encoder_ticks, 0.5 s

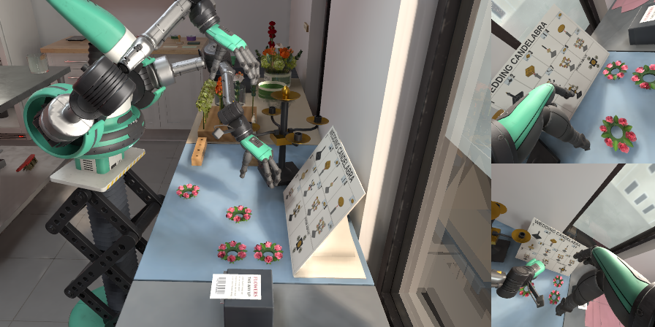R joints 126 28 -76 94 -93 102 -115, 452 -40 469, -1 0 -100, 100 0 -1, 96, tips 15 -12 123, 21 106 124, 4 106 125, -13 107 122, -28 104 102. L joints 111 30 -113 107 62 -55 72, 514 12 136, 1 0 -100, -96 29 -1, 96, tips 15 10 124, 23 -100 126, 6 -104 125, -10 -40 66, -21 -39 59. Torso joints 292. Base. Camera 718 -1024 743, -20 86 -46, 97 23 1
3486,2366,1188,3114,985,3214,737,96,15,-12,123,21,106,124,4,106,125,-13,107,122,-28,104,102,3310,2393,757,3261,2753,1425,2871,96,15,10,124,23,-100,126,6,-104,125,-10,-40,66,-21,-39,59,292,0,0,2048

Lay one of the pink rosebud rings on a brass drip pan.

3488,2366,1189,3112,986,3215,736,96,15,-12,123,21,106,124,4,106,125,-13,107,122,-28,104,102,3229,2378,713,3341,2574,1453,2984,96,15,10,124,24,-103,126,6,-104,125,-10,-41,65,-21,-39,59,291,0,0,2048
